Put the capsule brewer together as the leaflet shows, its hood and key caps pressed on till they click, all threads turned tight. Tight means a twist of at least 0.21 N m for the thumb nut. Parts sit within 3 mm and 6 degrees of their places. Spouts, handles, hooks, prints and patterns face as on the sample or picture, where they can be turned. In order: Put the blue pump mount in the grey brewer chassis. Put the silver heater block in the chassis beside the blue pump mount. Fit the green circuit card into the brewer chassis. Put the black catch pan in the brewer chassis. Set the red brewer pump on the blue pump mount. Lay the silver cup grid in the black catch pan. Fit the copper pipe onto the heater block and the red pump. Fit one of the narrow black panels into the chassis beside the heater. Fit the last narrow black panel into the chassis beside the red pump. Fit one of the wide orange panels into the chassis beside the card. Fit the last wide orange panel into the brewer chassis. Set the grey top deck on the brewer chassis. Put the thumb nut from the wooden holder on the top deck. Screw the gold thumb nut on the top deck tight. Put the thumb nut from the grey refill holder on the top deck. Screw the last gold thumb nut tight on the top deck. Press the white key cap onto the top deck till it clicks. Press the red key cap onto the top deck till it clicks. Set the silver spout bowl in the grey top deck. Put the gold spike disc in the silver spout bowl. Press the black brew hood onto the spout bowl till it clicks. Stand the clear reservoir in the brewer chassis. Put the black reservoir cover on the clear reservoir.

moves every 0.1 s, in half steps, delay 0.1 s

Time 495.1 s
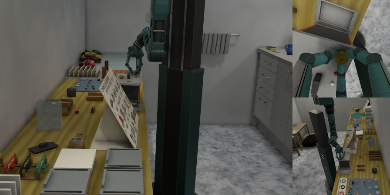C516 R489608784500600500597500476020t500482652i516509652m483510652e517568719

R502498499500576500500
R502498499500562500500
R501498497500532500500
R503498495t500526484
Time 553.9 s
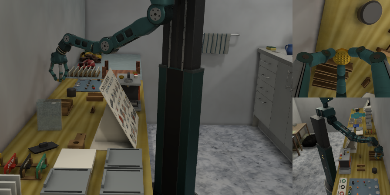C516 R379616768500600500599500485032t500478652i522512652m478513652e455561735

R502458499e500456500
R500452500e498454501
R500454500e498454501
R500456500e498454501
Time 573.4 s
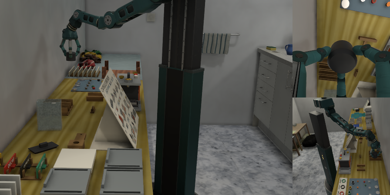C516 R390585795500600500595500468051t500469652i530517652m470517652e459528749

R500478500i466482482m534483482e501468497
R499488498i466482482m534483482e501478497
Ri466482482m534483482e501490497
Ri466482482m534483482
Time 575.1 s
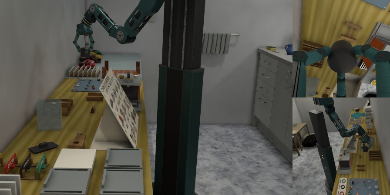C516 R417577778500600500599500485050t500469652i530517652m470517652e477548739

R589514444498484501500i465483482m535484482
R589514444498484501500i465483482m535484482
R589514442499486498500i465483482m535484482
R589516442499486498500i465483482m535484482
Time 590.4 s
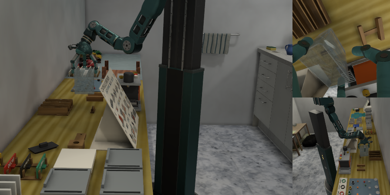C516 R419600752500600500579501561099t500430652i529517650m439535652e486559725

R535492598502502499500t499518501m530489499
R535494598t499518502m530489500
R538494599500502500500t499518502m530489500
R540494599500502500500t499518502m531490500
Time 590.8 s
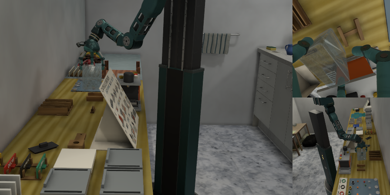C516 R427599774500600500579500561099t500430652i529517650m439535652e486555736

R539492597503502501500t499518501m531490499
R543492595504502501500t499518501m531490499
R548494592504502501500t499518501m531490499
R555496587504504501500t499518501m531490499
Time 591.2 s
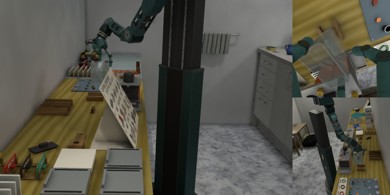C516 R436597795499600501580500560099t500431652i529517650m439535652e487548748

R561498573t499518501m531491499
R571500557t499518502m531491500
R583506536500502500500t499518502m531491500
R593512523497504499500t499518502m532491500
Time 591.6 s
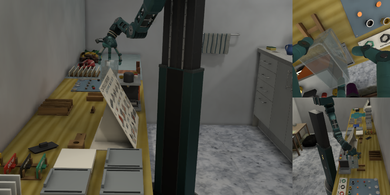C516 R450598809498600503581500558099t500430652i529517650m439535652e493543758

R597520509495506497500t499518501m532491499
R597524503t499518501m532492499
R581532497497504499500t499518501m532492499
R561540495499504498500t498518501m532492499
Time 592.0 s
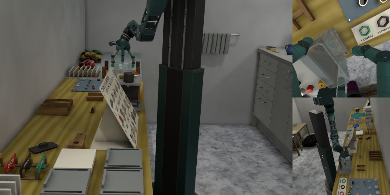C516 R471602811499600500583501555099t500431652i529517650m439535652e503547758

R537538497t498518501m532492499
R516528497t498518501m532492499
R504514499t498518501m532493499
Rt498518502m532493500
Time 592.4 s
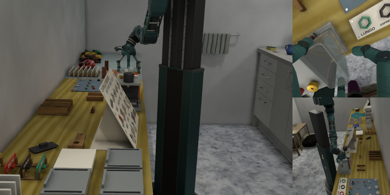C516 R478609811500600500584500554099t500431652i529517650m439535652e508550756

Rt498518502m533493500
Rt498518501m533493499
R500500500498500501500t498518501m533493499
R500502506492500502500t498518501m533494499
R501502510485498505500t498517501m533494499
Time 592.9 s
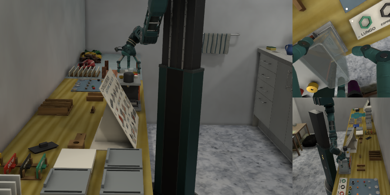C516 R478610811500600500584500554099t500431652i529517650m439535652e508550756

R500502515483498507500t498517501m533494499
R502506512483498507500t498517501m533494499
R502510506489498504500t498517502m533494500
R501512502t498517502m533494500
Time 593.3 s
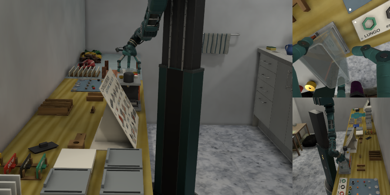C516 R478611813495599489583510555099t500430652i529517650m439535652e508540766

R505510503t498517502m533495500
R508502506t498518501m533495499
R509500510t498518501m533495499
R507500510t498517501m533495499
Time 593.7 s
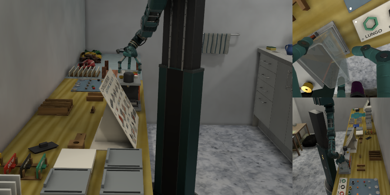C516 R479613814495599487583511555099t500430652i529517650m439535652e508534771

R504502505504500499500t498517502m533495500
R498500494508500498500t498517502m533495500
R496502482509500495500t498517502m533495499
R495500483511500494500t498518501m533495499
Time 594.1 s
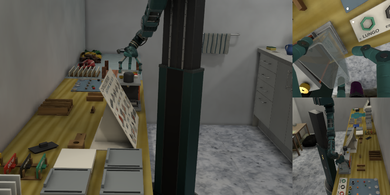C516 R479613815495599489583510555099t500430652i529517650m440535652e508536769

R495502485511500494500t498518501m533495499
R494502487509500495500t498518502m533495500
R491504486509498495500t498518502m533495499
R491504486509498495500t498517502m533495499
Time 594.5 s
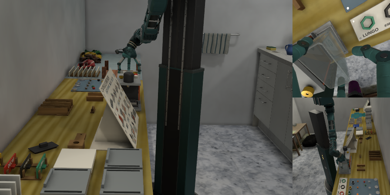C516 R478614812499600497583503555099t500430652i529517650m440535652e508546760

Rt498518502m533495500
R499498496502500499500t498518502m533495500
Rt498518502m533495500
Rt498518501m533495499
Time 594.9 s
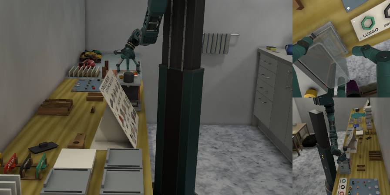C516 R477614810501600501583498556099t500430652i529517650m440535652e507550755

R500502500t498518501m533495499
R499506498t498518502m533495500
R497510497t498517502m533495500
R499508496t498517502m533495500
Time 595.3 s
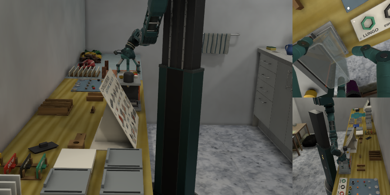C516 R477615810501600501583498556099t500430652i529517650m440535652e507550755

Rt498518502m533495500
Rt498518502m533495500
Rt498518502m533495500
R498504501t498512502m523492501
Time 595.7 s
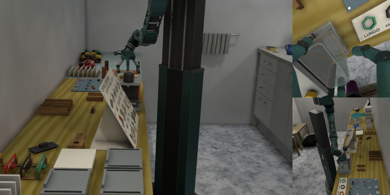C516 R477615809501600501583499556099t500430652i529517650m440535652e507550755

Rt499504501m508499501
Rt500499500m499500500
Rt500499500i501501500
Rt500498500i502501500m499500500
Rt500498500i503502500m499500500
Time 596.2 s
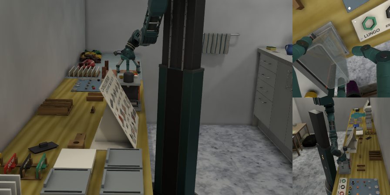C516 R477616809501600501583499556102t500428652i529517650m437536651e507550755

Rt500496500i507504501m497502501
Rt500493500i518510502m492505501
Rt500491500i527515502m490506501
Rt500496500i527516501m494503500
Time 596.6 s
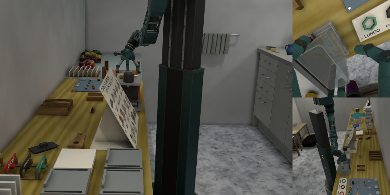C516 R477616809501600501583498556115t500423652i537521651m432539652e507550755

Rt500502501i519511500
Rt500506501m503498501
Rm503498500
Ri502501500m504498500
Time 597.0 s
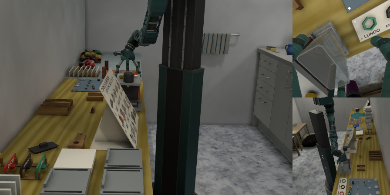C516 R477616809501600501583498556141t500422653i564537653m427542652e507550755

Rm504498500
Rm504498500
Rm503498500
R500496500
R500474500
R499452498
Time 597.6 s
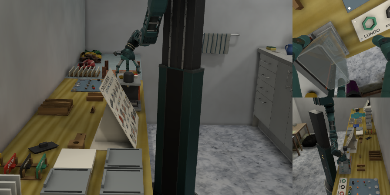C516 R477616809501600501583498556135t500424653i566538653m434538653e507550755

R496446493502502499500
R488450483503504501500
R473454462504508501500
R460458441506512500500
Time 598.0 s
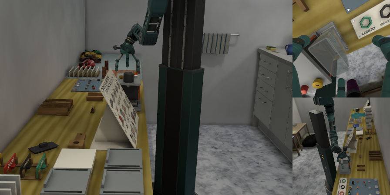C516 R476605808501600502584498555135t500424653i566538653m434538653e507552752

R452462421506512500500
R448464410506512500500
R451468404506508500500
R456472403506504500500t500502500i498499500m502499500
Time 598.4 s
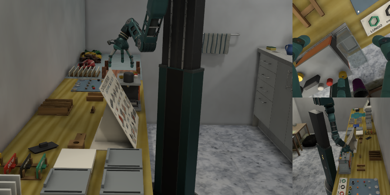C516 R466597792501600507588495547135t500424653i566538653m434538653e505560739

R462478401504502501500t500507500i493496500m507496500
R463480398503498501500t500511500i490494500m510494500
R465484396502494499500t500510500i490494500m510494500
R467486395502492499500t500507500i490494500m510494500
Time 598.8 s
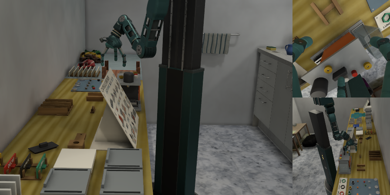C516 R457591771501599512589494545121t500431653i560534653m440534653e505565725

R467486395500490500500t500504500i490494500m510494500
R465486398497486499500t500505500i490494500m510494500
R463488396497484499500t500506500i490494500m510494500
R461490397497482499500t500508500i490494500m510494500
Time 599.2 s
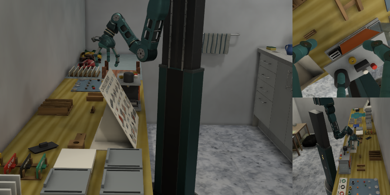C516 R450588748501599513585492552097t500439653i548527653m453527653e505568715

R461492397497480499500t500509500i490494500m510494500
R461492397497480499500t500509500i489494500m510494500
R461492397499478498500t500509500i489494500m511494500
R463492396499476498500t500512500i491495500m510495500
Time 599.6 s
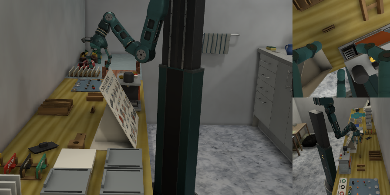C516 R441586726501599512577491564072t500449653i536521653m464521653e503568709

R467490395499476498500t500512500i495497500m505497500
R472490393499476498500t500513500i497498500m503498500
R482492392499476498500t500502499i496498499m503498499
R490490390499474498500t500506498i490494497m510494497
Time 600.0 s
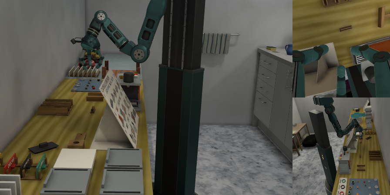C516 R434584703501599513564489576050t500464653i527516653m473516653e496567704

R497488392499474498500t500504500i499500500m501500500
R503486390499474498500t500507499i495497498m505497498
R510482392497474499500t500500501i505503501m495503501
R517480394497476499500t500500501m496502501
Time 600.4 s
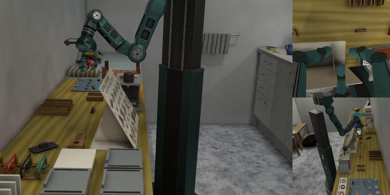C516 R433582679500599514548488587038t500470652i522513651m477513651e492565696

R525478395496476499500
R534478397494476500500t500501500
R547478403494478500500
R557482410494480500500
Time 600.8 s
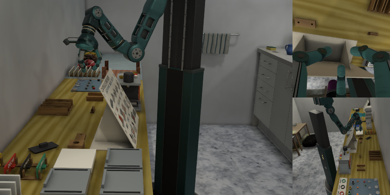C516 R438577656498599512531489594044t500469653i526515652m474515652e489563687

R571486421494480500500
R582490428493480498500
R589492436493480498500
R592492441493480498500
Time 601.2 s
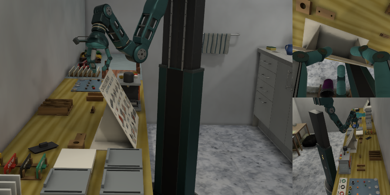C516 R453574638496600508516493598044t500470652i526515652m474515652e494563680

R594492445493480498500
R594492447493480498500
R597490450492480496500
R598490452492480496500
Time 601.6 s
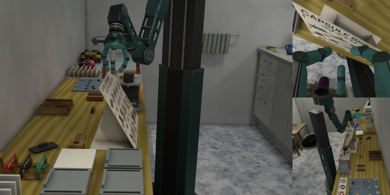C516 R473572626496600503501498600044t500470652i526515652m474515652e502564677

R598488452495480497500
R597488450495480497500
R597488448497480497500
R597490448497482497500
